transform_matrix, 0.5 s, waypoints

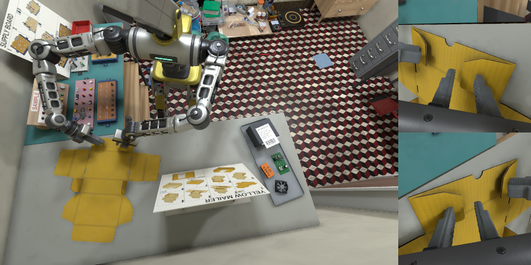R 453 -311 38, 16 55 -82, -20 83 52, 30. L 445 -196 37, 16 -52 -84, 0 85 -53, 30. Base. Camera 626 207 935, -32 -2 -95, -14 99 3
right matrix: -0.967 -0.200 0.159 0.453 -0.082 0.833 0.547 -0.311 -0.242 0.516 -0.822 0.038; gripper: 0.030
left matrix: -0.987 0.002 0.159 0.445 -0.082 0.850 -0.521 -0.196 -0.136 -0.527 -0.839 0.037; gripper: 0.030
base: 0.000 0.000 0.000

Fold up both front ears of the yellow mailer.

right matrix: -0.967 -0.194 0.167 0.454 -0.081 0.851 0.518 -0.319 -0.243 0.488 -0.839 0.052; gripper: 0.031
left matrix: -0.987 -0.001 0.160 0.445 -0.081 0.866 -0.494 -0.187 -0.138 -0.500 -0.855 0.052
